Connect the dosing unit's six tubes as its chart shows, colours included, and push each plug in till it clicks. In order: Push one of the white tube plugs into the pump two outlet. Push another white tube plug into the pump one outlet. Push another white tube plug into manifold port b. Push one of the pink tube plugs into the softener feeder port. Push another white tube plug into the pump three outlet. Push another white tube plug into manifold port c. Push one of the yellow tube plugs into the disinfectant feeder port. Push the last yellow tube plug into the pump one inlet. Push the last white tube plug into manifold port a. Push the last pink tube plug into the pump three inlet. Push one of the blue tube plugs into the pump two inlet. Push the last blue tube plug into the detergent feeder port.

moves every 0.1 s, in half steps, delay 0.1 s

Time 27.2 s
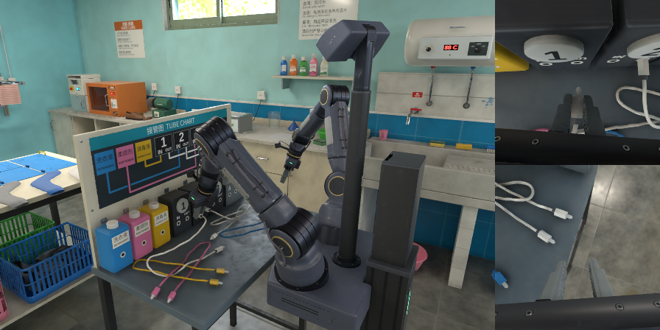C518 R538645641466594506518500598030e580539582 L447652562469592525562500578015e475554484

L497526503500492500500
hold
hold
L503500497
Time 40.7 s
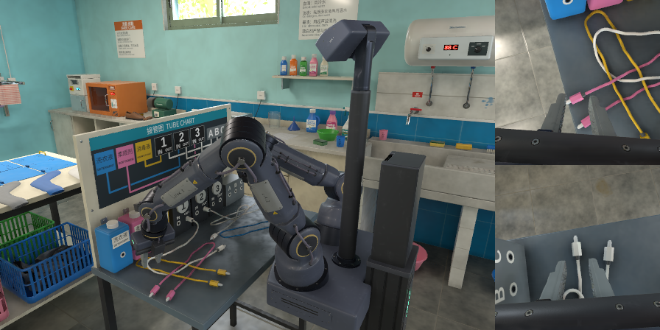C518 R507653632527590534579500438030e509575541 L424645471479593530581500559031e495544429

R502502501 L496498462
R504500501 L501500487498502499500
L501500496
hold
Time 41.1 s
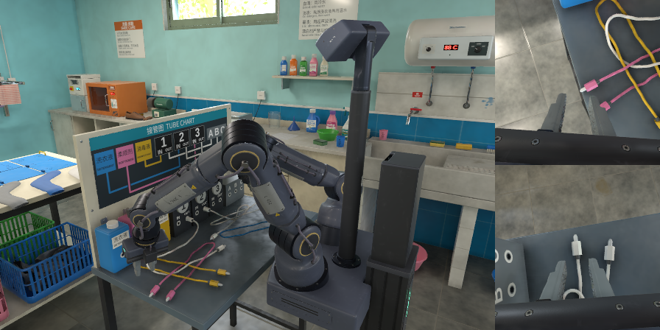C518 R506654632527590534579500439030e509576541 L423645463480594529583500556031e496545426

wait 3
R503500503
R505500504 L504498501
hold
hold
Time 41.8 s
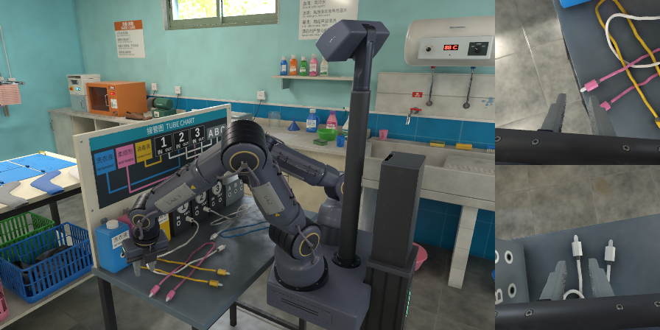C518 R506654633527590534579500439030e509575541 L423645463480594529583500556031e496545426

L504496500
hold
R503502503499500502500
R505508504496498505500
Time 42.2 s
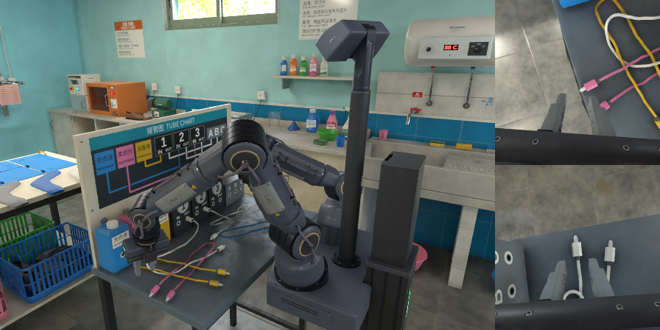C518 R507654633527590534579500439030e509575541 L423645463480594529583500556031e496545427

R509524510493498506500
R515544517490496509500
R516560519491496507500
R516564519e489524539
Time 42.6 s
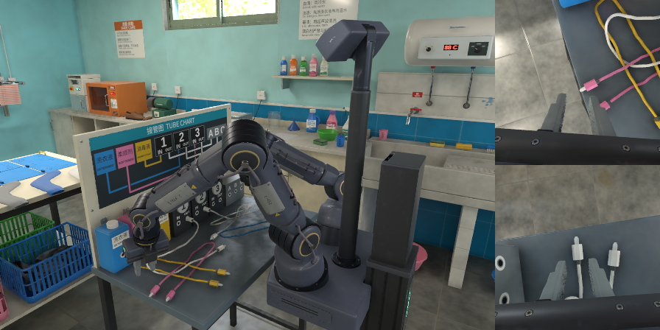C518 R508661635522593529580500440030e510574547 L423645463480594529583500556031e496545427

R512552513499500502500e488528525
R509532510e492520516
R507514505499500502470
R504504501 L502498501
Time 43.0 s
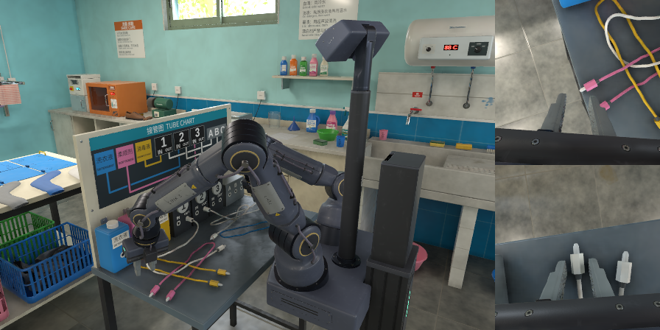C518 R510670638521594529580500441030e508578553 L423645463480594529583500556031e496545427

R502500501500500500500
hold
hold
hold
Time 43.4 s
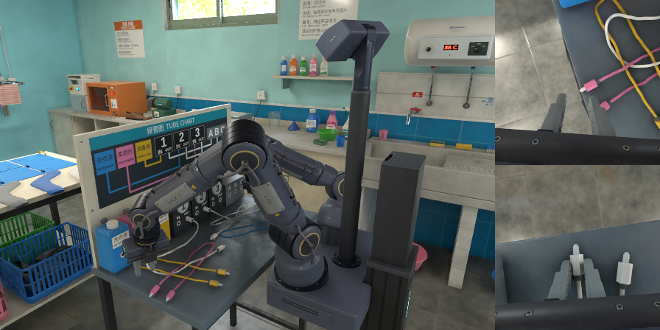C518 R510670638521594529580500441017e508579553 L423645463480594529583500556031e496545426

R503494499
R503486499
R502462501
R502432501
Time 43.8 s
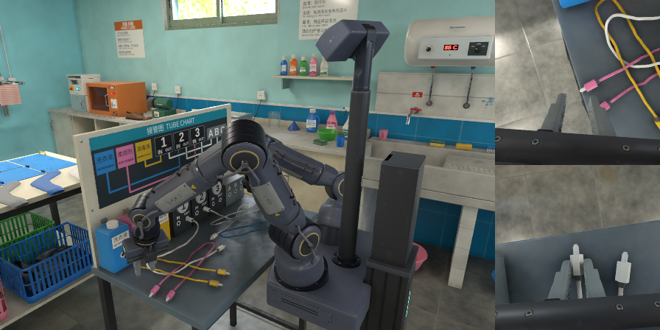C518 R510668638521594528580500441016e508578553 L423645463480594529583500556031e496545426

R500414500500492500500
R496414500500482500500
R491434501500468500500
R483460500500452500500e530456495
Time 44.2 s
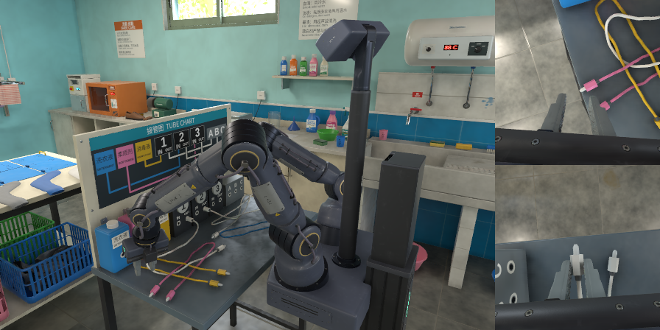C518 R509652638518594530585501448016e513569550 L423645463480594529583500556031e496545426

R480484501498440499500e531458503
R476496501498434499500e537456514
R477500499499432502500e544454524
R475500499499432502500e548454531
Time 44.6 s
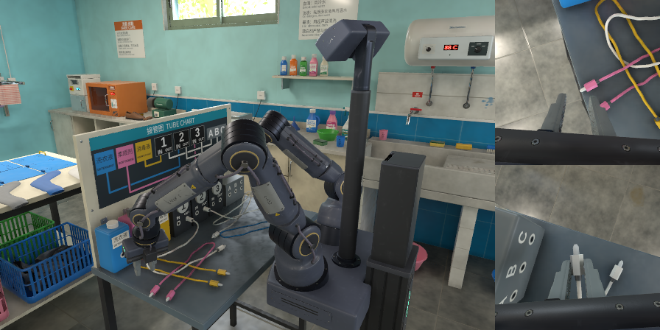C518 R504649638504594534599500488016e520560550 L423645463480594529583500556031e496545426

R475498497500434500500
R475498497498434499500
R476498495498434499500
R477498498500432500500
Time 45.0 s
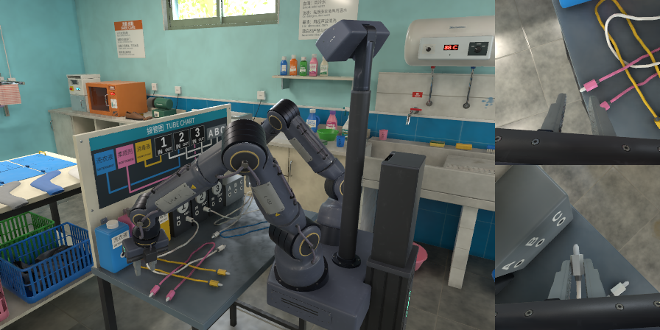C518 R499649637489594532594500535016e530551557 L423645463480594529583500556031e496545427

R478502496500432500500
R479510494498436499500
R481524495498444499500
R488540498499458502500
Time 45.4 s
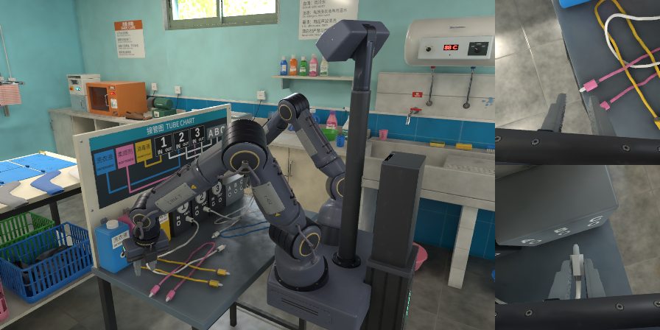C518 R494650636476594523568499574016e540546569 L423645463480594529583500556031e496545426

R493542497499474502500
R499532497500488500500
R501518498500496500500
hold
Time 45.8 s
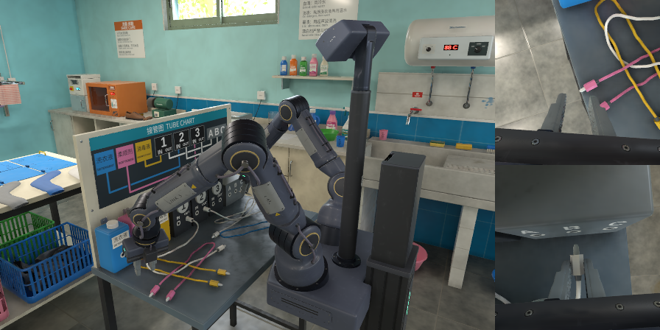C518 R492658636472594518555500584016e542549578 L423645464480594529583500556031e496545426

hold
hold
R499498502501500503500
R497500503503500503500
R488500508503500503500
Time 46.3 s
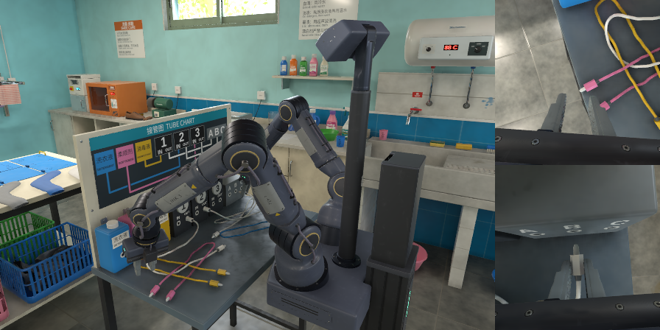C518 R492659636472594519554500584016e542549579 L423645463480594529583500556031e496545427

R480500512502498505500e485512505
R474500518e481516505
R470500521e478520507
R471498519e478520507
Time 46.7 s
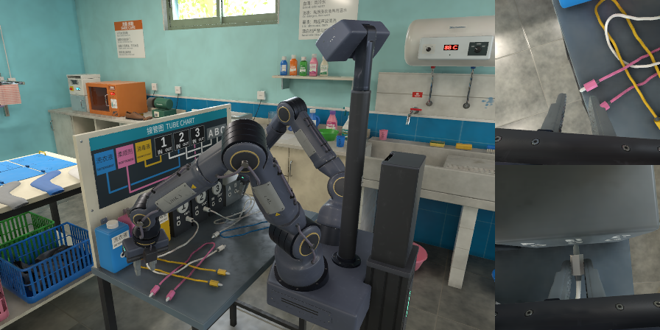C518 R488659639469593520554500584016e539551579 L423645463480594529583500556031e496545426

R473500520e480518507
R476498518e487514506
R481498516e494508504
R481498516e496506505
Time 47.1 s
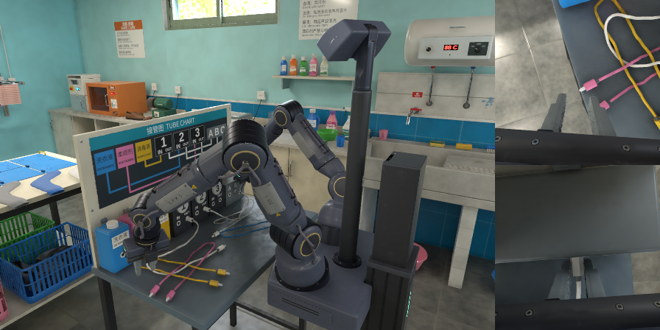C518 R485659640471594518554501584016e536554580 L423645463480594529583500556031e496545426

R482498514e498504506
R487498512
R493498508
R499498504
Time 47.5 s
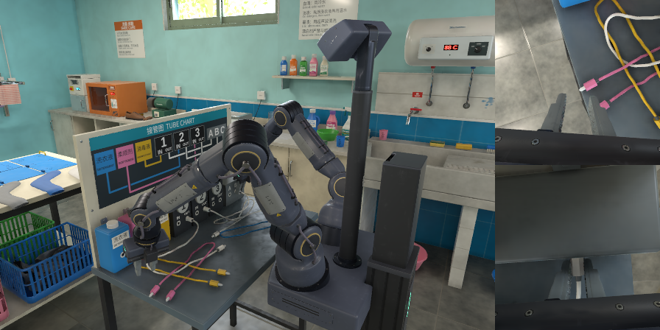C518 R485659640471594518554500584016e536554580 L424645463480594529583500556031e496545426

R503498499
R503498499
hold
hold
